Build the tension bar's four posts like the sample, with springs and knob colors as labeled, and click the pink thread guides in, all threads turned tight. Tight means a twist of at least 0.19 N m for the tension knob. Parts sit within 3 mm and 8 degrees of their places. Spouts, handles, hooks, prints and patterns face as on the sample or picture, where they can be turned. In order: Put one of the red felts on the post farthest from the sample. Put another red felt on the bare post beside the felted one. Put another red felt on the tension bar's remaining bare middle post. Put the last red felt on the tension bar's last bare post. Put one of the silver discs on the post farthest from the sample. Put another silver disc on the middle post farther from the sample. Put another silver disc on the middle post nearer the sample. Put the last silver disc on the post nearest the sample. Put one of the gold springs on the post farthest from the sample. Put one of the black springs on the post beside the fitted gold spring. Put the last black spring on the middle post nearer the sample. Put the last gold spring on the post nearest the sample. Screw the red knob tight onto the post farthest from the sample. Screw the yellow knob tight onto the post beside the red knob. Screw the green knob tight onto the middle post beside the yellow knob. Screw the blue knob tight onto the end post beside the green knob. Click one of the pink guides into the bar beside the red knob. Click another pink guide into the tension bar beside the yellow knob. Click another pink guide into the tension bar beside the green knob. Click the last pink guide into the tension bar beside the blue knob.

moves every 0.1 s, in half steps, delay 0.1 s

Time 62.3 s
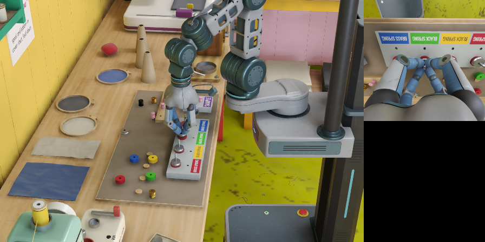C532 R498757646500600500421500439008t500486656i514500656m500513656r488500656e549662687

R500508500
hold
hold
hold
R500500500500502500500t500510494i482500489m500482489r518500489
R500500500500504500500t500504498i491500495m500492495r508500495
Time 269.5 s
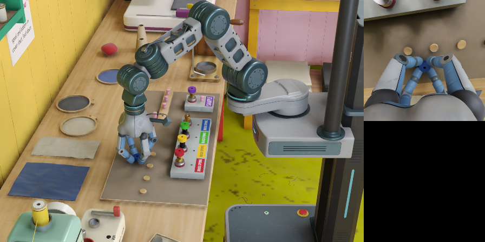C532 R465764623500600500421500439021t500481657i520500658m500521657r480500657e520672664

R539464543500398500500
R545464551500392500500
R546466554500392500500
R548468555501392498500
R550468555503392499500
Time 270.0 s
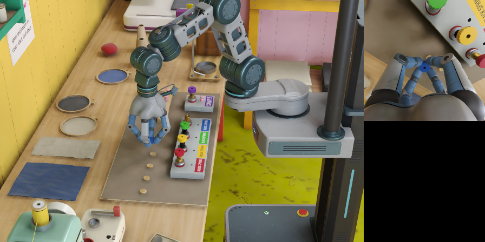C532 R476755635499600499503499400021t500481657i520500658m500521657r480500657e531665679

R550470555503392499500
R549474557500392500500
R551476558501392498500
R551478558501392498500
R552482556501392498500
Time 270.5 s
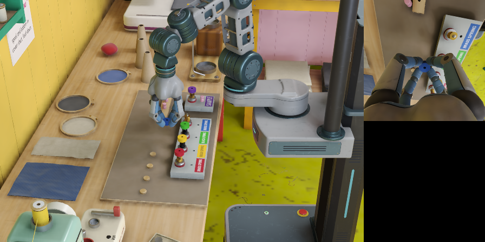C532 R489748650500600500585500448021t500481657i520500658m500521657r480500657e543662697

R551488558501392498500
R549496557500392500500
R540506546500400500500
R527518529501418498500
R512520514501444498500
